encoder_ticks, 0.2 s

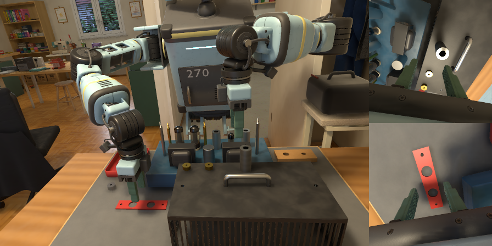R joints 117 29 -115 78 95 -68 -41, 583 -212 247, 0 -3 -100, -100 3 -1, 50. L joints 120 18 -87 81 93 -95 -23, 551 70 421, 0 0 -100, 100 7 0, 50. Torso joints 411. Base. Camera 1102 21 691, -90 -14 -41, -11 99 -9
3383,2382,743,2931,3129,1276,1582,50,3414,2258,1055,2975,3107,971,1791,50,411,0,0,2048

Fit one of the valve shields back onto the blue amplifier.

3369,2386,752,2919,3135,1288,1548,50,3414,2269,1058,2938,3098,966,1697,50,411,0,0,2048
